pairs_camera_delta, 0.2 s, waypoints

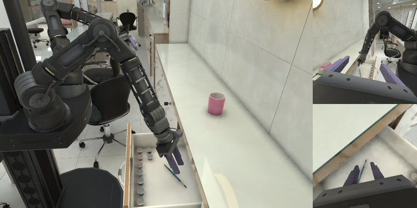R 93 265 896, 39 87 32, -40 47 -79, 41. L -159 -257 1046, 37 67 -64, -91 39 -12, 110. Camera 779, 0 -87 -50

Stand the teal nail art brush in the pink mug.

R: position x=+7 y=+28 z=+29 rotation rx=-0.1 ry=+0.8 rz=+1.7 | L: position x=+0 y=+0 z=+0 rotation rx=+0.0 ry=+0.1 rz=+0.0
